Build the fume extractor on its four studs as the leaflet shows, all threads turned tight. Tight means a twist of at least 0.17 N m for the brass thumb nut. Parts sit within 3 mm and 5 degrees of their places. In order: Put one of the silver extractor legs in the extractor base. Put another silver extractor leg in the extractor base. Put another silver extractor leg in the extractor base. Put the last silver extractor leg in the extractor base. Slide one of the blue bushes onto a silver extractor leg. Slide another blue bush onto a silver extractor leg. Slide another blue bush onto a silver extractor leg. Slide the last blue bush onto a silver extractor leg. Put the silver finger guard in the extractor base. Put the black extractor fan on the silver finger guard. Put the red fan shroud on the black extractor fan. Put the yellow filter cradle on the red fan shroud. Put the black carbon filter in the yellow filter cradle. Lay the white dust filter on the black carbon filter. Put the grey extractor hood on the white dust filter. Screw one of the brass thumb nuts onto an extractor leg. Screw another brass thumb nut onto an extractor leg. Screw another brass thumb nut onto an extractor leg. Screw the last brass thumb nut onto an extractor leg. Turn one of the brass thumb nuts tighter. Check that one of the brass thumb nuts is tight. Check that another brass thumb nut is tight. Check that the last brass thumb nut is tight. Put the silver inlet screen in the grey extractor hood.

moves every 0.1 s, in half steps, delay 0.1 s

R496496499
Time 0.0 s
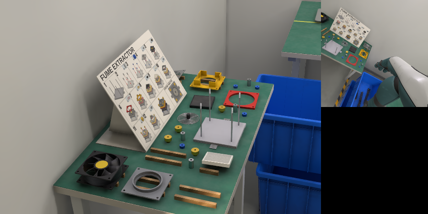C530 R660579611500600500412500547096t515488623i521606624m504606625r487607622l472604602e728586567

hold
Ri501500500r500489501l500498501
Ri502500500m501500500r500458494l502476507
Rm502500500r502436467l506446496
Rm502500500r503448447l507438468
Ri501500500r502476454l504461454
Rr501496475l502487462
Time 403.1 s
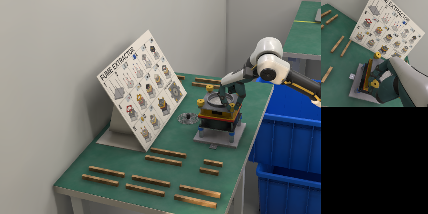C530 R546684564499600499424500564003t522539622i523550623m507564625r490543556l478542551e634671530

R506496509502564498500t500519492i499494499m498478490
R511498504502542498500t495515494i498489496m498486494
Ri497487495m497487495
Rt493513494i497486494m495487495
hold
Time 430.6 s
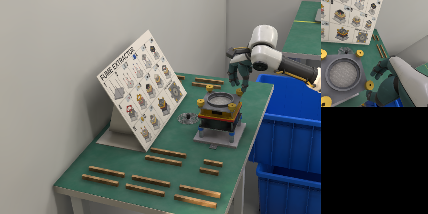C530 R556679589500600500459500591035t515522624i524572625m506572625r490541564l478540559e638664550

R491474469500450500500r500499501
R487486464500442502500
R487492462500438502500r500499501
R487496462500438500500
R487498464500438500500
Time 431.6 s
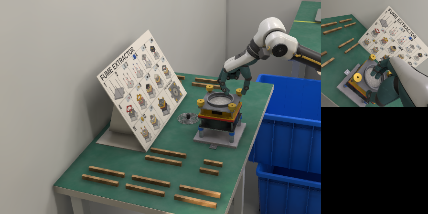C530 R550676572501600501401501511036t515522624i524572625m506573625r490540566l479540559e646659562

R486510464498438500500
R488512466498442502500
R492508477500464502500
R498502488500486500500
hold
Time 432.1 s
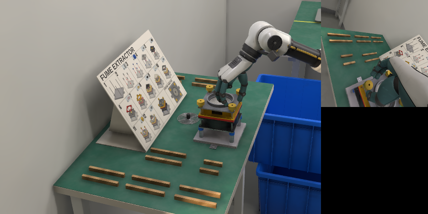C530 R547679565500600500406500467036t515522624i524572625m506573625r490540566l479540559e643657563

hold
hold
R502506500
R504516499
R504518497
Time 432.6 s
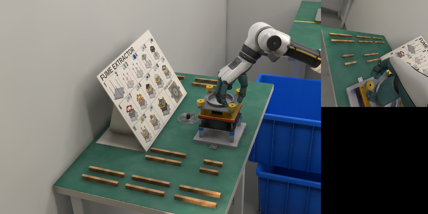C530 R547681565500600500406500467036t515522624i524572625m506573625r490540566l479540559e644658563

R502514498
R500508498
hold
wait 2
Rt500503500i500499500m500498500
Rt501513497i499495499m500494498r500500498l500500499
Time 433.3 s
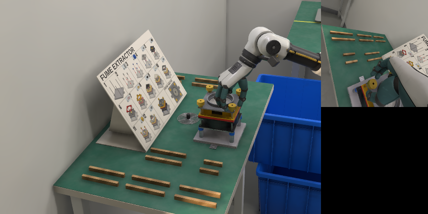C530 R547683565500600500406500467035t515522624i524572625m506572625r490540566l479540559e644658562

Rt501505499i500498500m500497499r500500499l500499500
Rt501514497i499493499m500493498r500500498l500500498
Rt500495501i501498501m500497501r500500501l500500501
Ri500497500
Ri501498501m500498502
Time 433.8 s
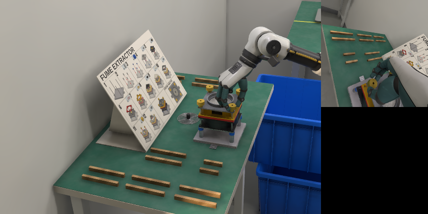C530 R547683565500600500406500467024t515527623i524567625m506565625r490540565l478539559e644658562

Ri500496500m500496500
Ri500496500m500495500
Ri500495500m500494500
Ri500496500m500500499
Ri500496500m500501499
Ri500495500m500501499
Rt500510498i499495498m500493498r500500499l501500499
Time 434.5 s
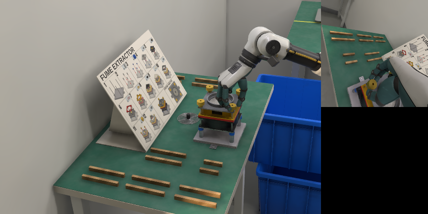C530 R547683565500600500406500467023t515524624i524560626m506563625r490540566l478539559e644658562

Rt502521495i498490496m499487496r500500497l501500497
Rt503528491i497486494m499484494
Rr500500497
Rt502525491i497486495m499484493r500500497l500500498
Rl500500498
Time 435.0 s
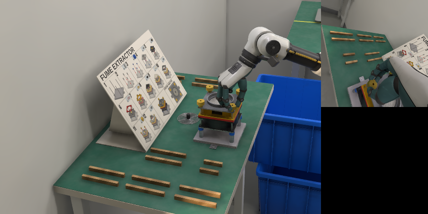C530 R547683565500600500406500467015t516530623i524559625m506561625r490540563l479539557e644658562

Rr500500497l500501498
R502496500500524500500r500500497l501501498
R502498500500564500500
R502496500502572500500r500501497l500501498
R502496502502544500500
